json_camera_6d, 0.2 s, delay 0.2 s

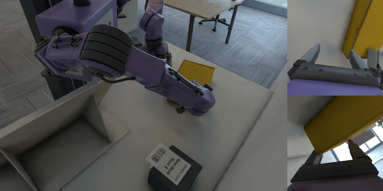R 241 -21 776, 32 -19 93, -72 -69 11, 80. L 63 -108 815, 16 77 62, 90 14 -41, 94. Base. Camera 596, 5 -71 -70
{"right": {"position": [0.241, -0.021, 0.776], "rotation": [-0.618, 0.700, 0.359, -0.718, -0.688, 0.106], "gripper": 0.080}, "left": {"position": [0.063, -0.108, 0.815], "rotation": [0.399, -0.622, 0.673, 0.903, 0.141, -0.405], "gripper": 0.094}, "base": [0.000, 0.000, 0.000]}

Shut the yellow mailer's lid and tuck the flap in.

{"right": {"position": [0.247, -0.027, 0.741], "rotation": [-0.662, 0.656, 0.363, -0.676, -0.731, 0.089], "gripper": 0.080}, "left": {"position": [0.096, -0.183, 0.838], "rotation": [0.399, -0.625, 0.671, 0.911, 0.184, -0.370], "gripper": 0.094}, "base": [0.000, 0.000, 0.000]}
